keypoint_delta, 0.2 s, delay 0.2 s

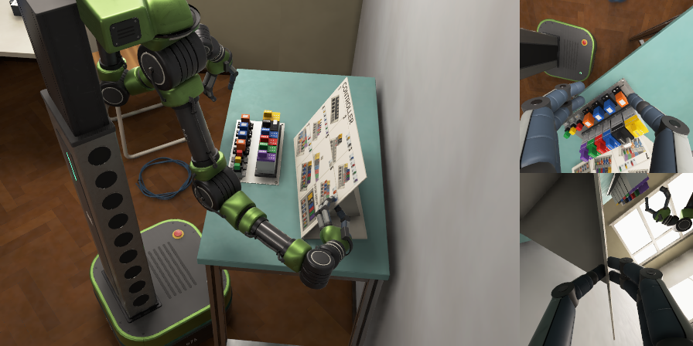R 208 1166 976, 0 -5 100, -86 -50 -3, 0, tips 0 -7 145, 12 8 146, -12 8 147. L -120 1150 1451, 0 100 0, 76 0 65, 61, tips 0 39 146, 12 -39 147, -12 -39 147. Base. Camera 1303, 0 73 68, 100 -1 0

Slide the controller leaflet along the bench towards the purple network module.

R500500499504503500496498500t500496500i500505500m500504500 L500500500504500502497500497t500500500i500500500m500500500 B500500500
